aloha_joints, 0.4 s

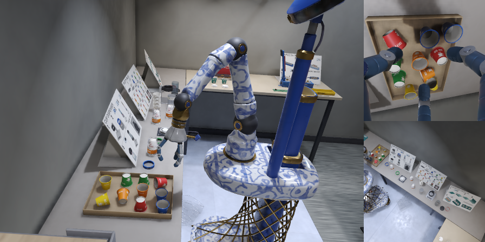R joints 50 15 78 130 -11 34 -27, 389 174 195, 13 23 -97, 45 85 26, 65, tips 0 -40 147, 35 21 147, -35 20 147. Torso joints 545. Base. Camera 365 1116 877, -1 -89 -46, -100 -3 7
[0.871, 0.263, 1.364, 2.274, -0.197, 0.596, -0.475, 0.46, 0.000, -0.040, 0.147, 0.035, 0.021, 0.147, -0.035, 0.020, 0.147, 0.545, 0.000, 0.000, 0.000]

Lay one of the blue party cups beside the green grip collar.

[0.869, 0.263, 1.363, 2.274, -0.198, 0.595, -0.474, 0.46, 0.000, -0.040, 0.146, 0.035, 0.020, 0.146, -0.035, 0.020, 0.146, 0.545, 0.006, 0.006, 0.000]
